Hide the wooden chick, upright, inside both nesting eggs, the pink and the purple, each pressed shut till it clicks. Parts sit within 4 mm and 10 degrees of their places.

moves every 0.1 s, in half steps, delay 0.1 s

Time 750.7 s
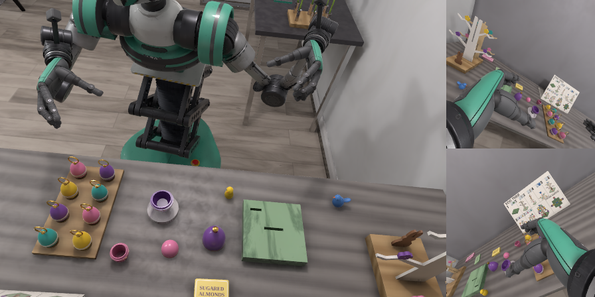C550 R424630381578533447444499417096t515488623i521606624m504606625r487607622l472604602e366685462 L546614403415530457456505590096t515512623i521394624m504394625r487393622l472396602e564682471

hold
Lm500502500
Li498500500m500519499r500511501l500502501
Li496500500m500544485r500542494l502524507
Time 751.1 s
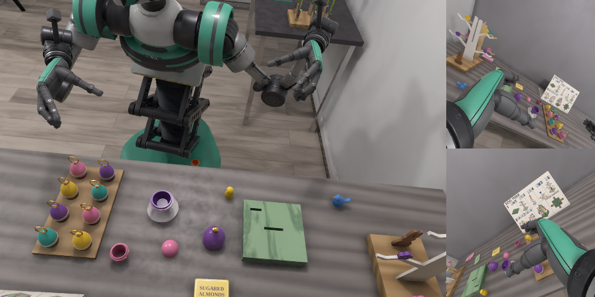C550 R424630381578533447444499417096t515488623i521606624m504606625r487607622l472604602e366685462 L546614403415530457456505590096t515512623i521394624m504399625r487395622l472396603e564682471

Li495500500m502555462r502564467l506554496
Lm502542456r503551448l507561468
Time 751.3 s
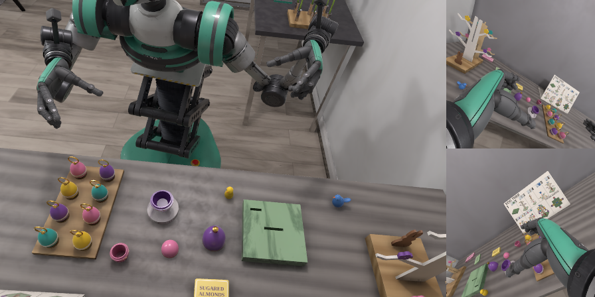C550 R424630381578533447444499417096t515488623i521606624m504606625r487607622l472604602e366685462 L546614403415530457456505590081t515512623i517394624m504438610r488437614l474422609e564682471

Li498500500m502518468r502524456l505539455
Lr501504479l501511465
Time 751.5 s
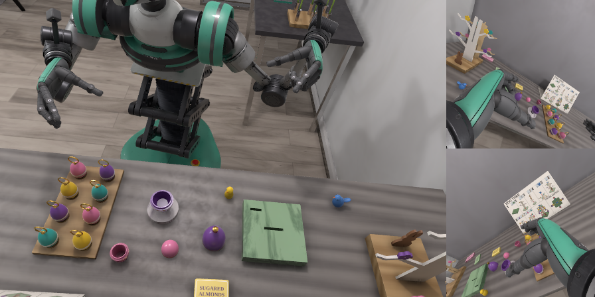C550 R424630381578533447444499417096t515488623i521606624m504606625r487607622l472604602e366685462 L546614403415530457456505590071t515512623i516396624m506456582r490460575l479462577e564682471

Lm500501494l500499483
Li500501500m500500496r500499495
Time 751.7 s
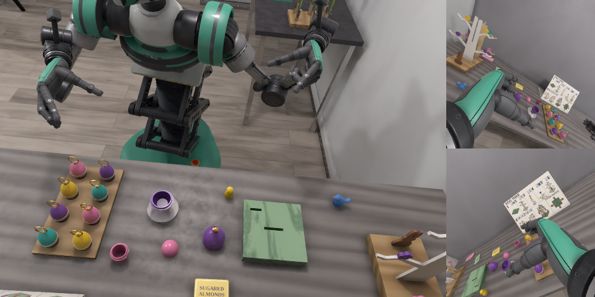C550 R424630381578533447444499417096t515488623i521606624m504606625r487607622l472604602e366685462 L546614403415530457456505590072t515512623i516395624m506456577r490461571l478461563e564682471

L499482498500500497500t500494501i500506501l501500497
L498458494504502495500t500489501i500511501
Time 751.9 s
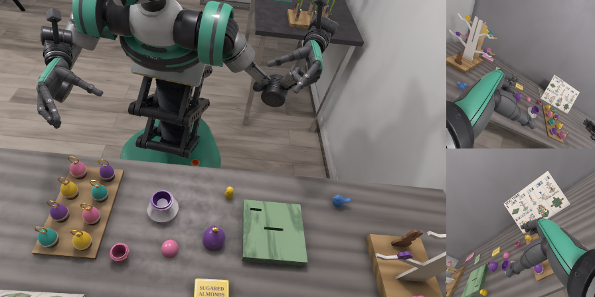C550 R424630381578533447444499417096t515488623i521606624m504606625r487607622l472604602e366685462 L546613402415531457456505590069t515511623i516397624m506456575r490460567l479461560e565681471

L496442478504504489500t500488501i499515501r500500499
L493444455508504484500t500487500i500514500
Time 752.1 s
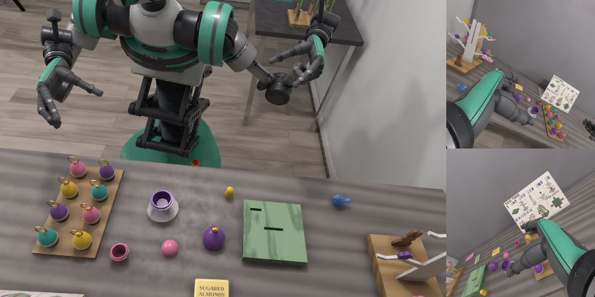C550 R424630381578533447444499417096t515488623i521606624m504606625r487607622l472604602e366685462 L546607401416534459458505591056t515502624i515406625m506456575r490460566l479461560e570674469

L491484439509504478500t500487500i500513500
L490542432510506477500t500487500i500511500
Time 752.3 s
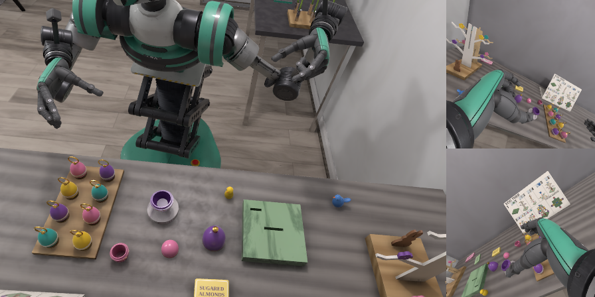C550 R424630381578533447444499417096t515488623i521606624m504606625r487607622l472604602e366685462 L545604395418542461460505591044t515495624i515415625m506456575r490460566l479461560e574666466

L490588435510506477500t500494500i500506500
L489606440511504479500t500496500i500504500
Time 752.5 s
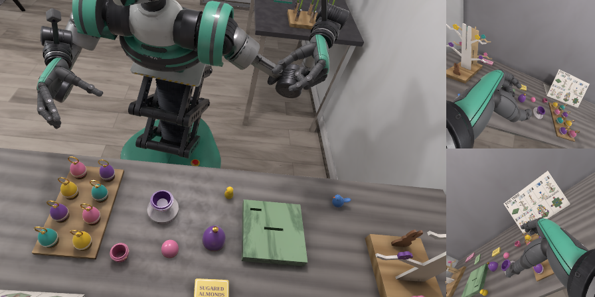C550 R424630381578533447444499417096t515488623i521606624m504606625r487607622l472604602e366685462 L544613388420550465462504593034t515488624i515421625m506456575r490460566l479461560e574667467

L485606448509504478500t500497500
L485608451509504478500
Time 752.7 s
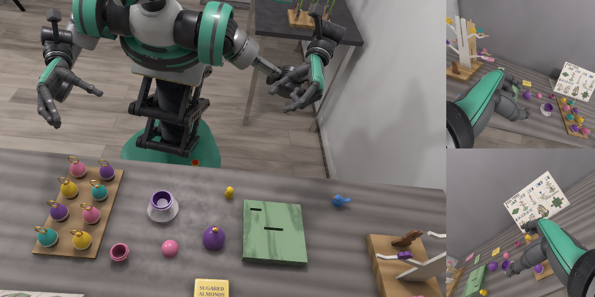C550 R424630381578533447444499417096t515488623i521606624m504606625r487607622l472604602e366685462 L543624383424556468464504593033t515487624i515422625m506456575r490460566l479461560e573669469

L482608453510506477500t499500500i500501500e495510524
L480608455510506477500t500495500i500507500m500500499r500500499l500500499e500502520
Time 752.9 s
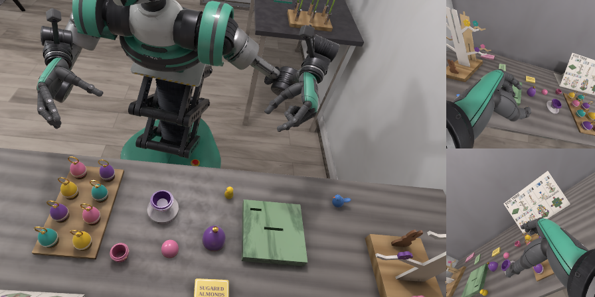C550 R424630381578533447444499417096t515488623i521606624m504606625r487607622l472604602e366685462 L541635378428563472466503594031t515486624i515422625m506456575r490460566l479461560e572671471

L476608455510504477500t500498500i499500500r500500499
L470608455510504477500t500495500i500503500
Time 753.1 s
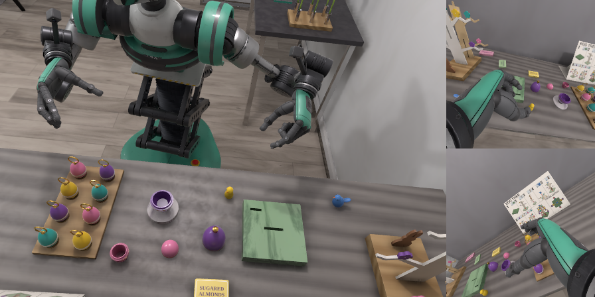C550 R424630381578533447444499417096t515488623i521606624m504606625r487607622l472604602e366685462 L539647374433570476468502595027t515483624i515426625m506456574r490460566l479461559e572671473

L466600456510504477500t500501500i500497500m500500501r500500501
L463592458510506477500t500501500r500500501
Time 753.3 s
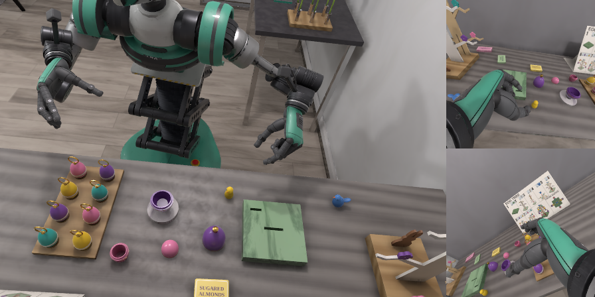C550 R424630381578533447444499417096t515488623i521606624m504606625r487607622l472604602e366685462 L536657370438576480470501596026t515482624i515425625m506456574r490460566l479461559e573670473

L460574465508504481500
L462556471505502486500
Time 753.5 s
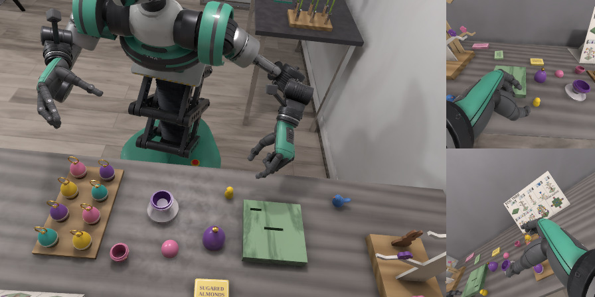C550 R424630381578533447444499417096t515488623i521606624m504606625r487607622l472604602e366685462 L533666366443581484473500596029t515484624i515423625m506456575r490460566l479461559e574667471

L473534481501500492500
L487514493502500496500
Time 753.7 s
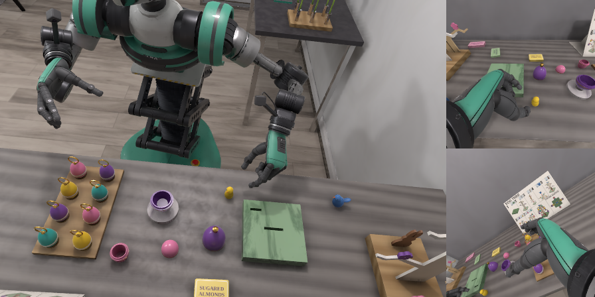C550 R424630381578533447444499417096t515488623i521606624m504606625r487607622l472604602e366685462 L530670364446583485473500596029t515484624i515423625m506456575r490460566l479461559e575665469

hold
L501498502500500500500
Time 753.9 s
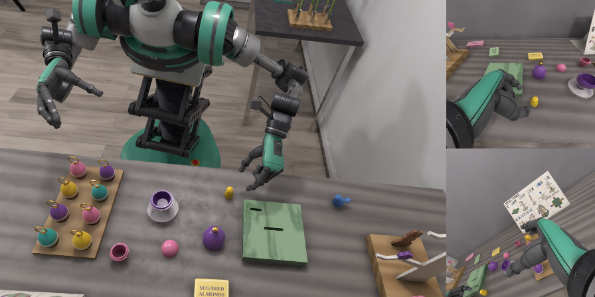C550 R424630381578533447444499417096t515488623i521606624m504606625r487607622l472604602e366685462 L529670364446583485473500596029t515484624i515423625m506456575r490460566l479461559e575665469

L500498500
L497502500t500496500i500503500
L488512497t500495500i500505500
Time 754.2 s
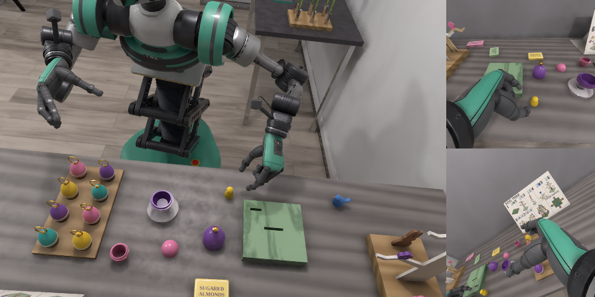C550 R424630381578533447444499417096t515488623i521606624m504606625r487607622l472604602e366685462 L529670364446583485473500596029t515484624i515423625m506456575r490460566l479461559e575665469

L478524494t500495500
L471530492t500495500i500505500
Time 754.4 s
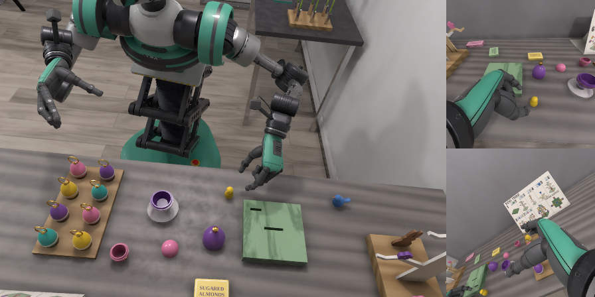C550 R424630381578533447444499417096t515488623i521606624m504606625r487607622l472604602e366685462 L528672363446583485473500596024t515480624i515426625m506456575r490460566l479461559e575665469

L470532490t500496500i500505500e504492495
L474530492t500496500i500505500e502492493
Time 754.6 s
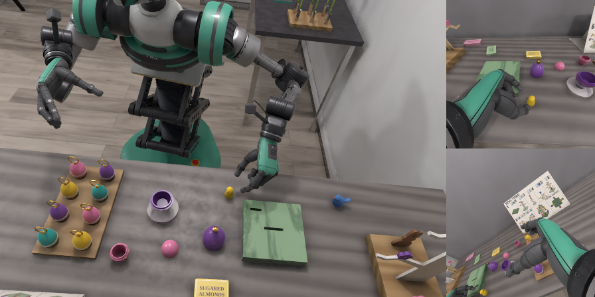C550 R424630381578533447444499417096t515488623i521606624m504606625r487607622l472604602e366685462 L525675362446583485473500596020t515478624i515429625m506456575r490460566l479461559e575664468

L479528496t500496500i500505500e501494494
L485520497t500496500i500505500
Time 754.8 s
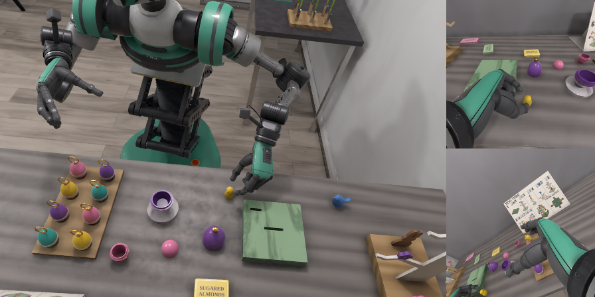C550 R424630381578533447444499417096t515488623i521606624m504606625r487607622l472604602e366685462 L522678362446583485473500596017t515476624i516432625m506456575r490460566l479461559e576663468

L489514499t500495500i500505500
L494508499t500495500i500505500
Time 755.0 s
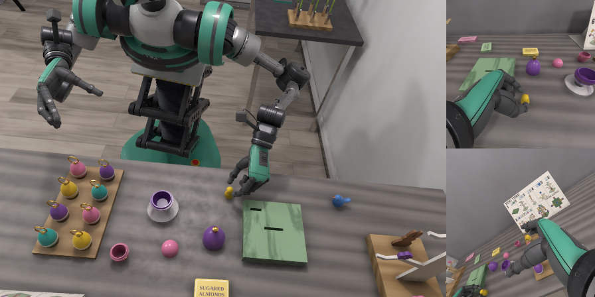C550 R424630381578533447444499417096t515488623i521606624m504606625r487607622l472604602e366685462 L521680361446583485473500596013t515473625i516434626m506456575r490460566l479461559e576663467

Lt500495500i500505500
L500500500t500496500i500505500
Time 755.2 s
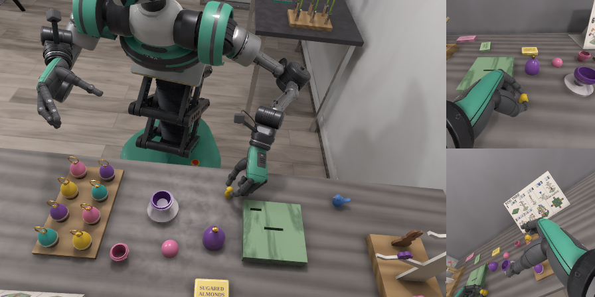C550 R424630381578533447444499417096t515488623i521606624m504606625r487607622l472604602e366685462 L520681361446583485473500596008t515470625i516437626m506456575r490460566l479461559e576663467

Lt500499500i500502500
Lt500495498i501506498m500500498r500500499
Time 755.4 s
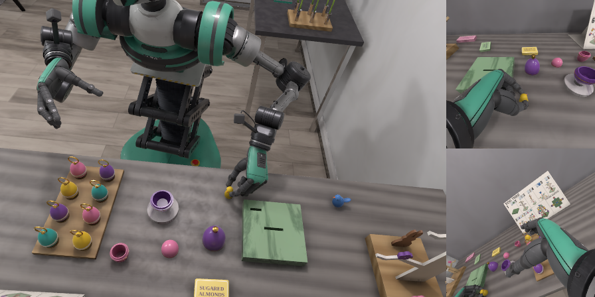C550 R424630381578533447444499417096t515488623i521606624m504606625r487607622l472604602e366685462 L520681361446583485473500596007t515469625i516438626m506456575r490460566l479461559e576663467

Lt500493497i501508497m500500497r500500497l500500497
L500498500t500492498i501507498m500500497
